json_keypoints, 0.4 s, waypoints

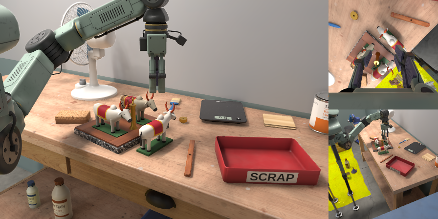R 634 -202 182, 0 -2 -100, -88 -48 1, 60. Base. Camera -99 -557 417, 85 38 -36, 42 -91 2
{"arm": {"points": [634.3, -199.9, 301.9, 669.5, -182.9, 181.6, 599.4, -221.1, 182.2]}, "base": [0.0, 0.0, 0.000]}

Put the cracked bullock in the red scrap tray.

{"arm": {"points": [678.4, -112.3, 293.1, 718.2, -115.6, 173.1, 638.5, -110.4, 173.1]}}
